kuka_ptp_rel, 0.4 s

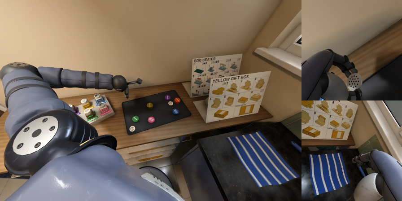R joints 58 104 -32 132 -87 73 -145, 380 -380 370, 0 0 -100, 100 0 0, 96, tips 15 -12 123, 21 106 124, 4 106 125, -13 107 122, -28 104 102. L joints 94 86 -118 125 37 -75 101, 423 445 123, 0 1 -100, -67 -75 -1, 30, tips 15 -23 124, 24 -68 125, 7 -68 125, -10 -42 56, -22 -41 51. Torso joints 839. Base. Head 34 50. Camera 114 42 635, 53 35 -77, 55 -83 0

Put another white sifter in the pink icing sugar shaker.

R: PTP_REL {A1 0.04, A2 0.17, A3 -0.19, A4 -0.07, A5 0.08, A6 -0.21, A7 -0.17}
L: PTP_REL {A1 0.02, A2 -0.06, A3 0.01, A4 0.08, A5 0.00, A6 -0.14, A7 0.08}
L: GRIP(15.4)
SET_base({forward 0.0, left 0.0, turn_left 12.04})
